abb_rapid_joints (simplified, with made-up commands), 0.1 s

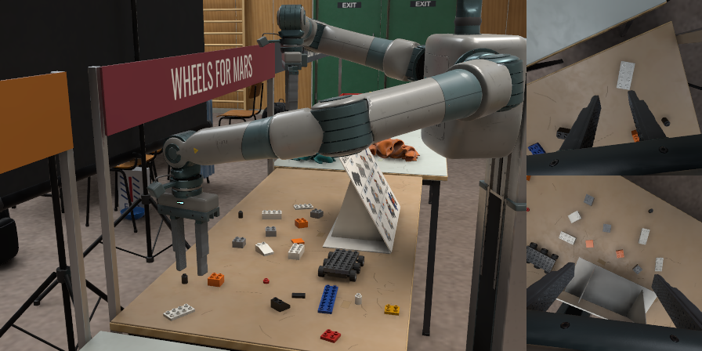R joints 105 46 -84 123 -72 98 -101, 480 -208 375, 0 0 -100, 0 -100 0, 128. L joints 83 35 -97 66 89 -79 -90, 735 310 113, -1 0 -100, 85 -53 -1, 46. Torso joints 737. Base. Camera 612 1474 623, -3 -97 -26, -100 3 -1
T_ROB_R: MoveAbsJ [104.9,46.3,-84.0,123.0,-72.2,98.2,-101.4], v10, fine, tool0;
T_ROB_R: g_MoveTo 128.0;
T_ROB_L: MoveAbsJ [83.1,34.7,-96.5,66.3,89.2,-78.7,-90.1], v10, fine, tool0;
T_ROB_L: g_MoveTo 45.8;
Set_torso [737.2];
Set_base [0.0,0.0,0.0];

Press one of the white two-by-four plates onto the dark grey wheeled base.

T_ROB_L: MoveAbsJ [79.0,29.4,-95.9,54.6,88.5,-75.4,-111.2], v500, fine, tool0;
Set_base [-0.1,0.0,0.0];
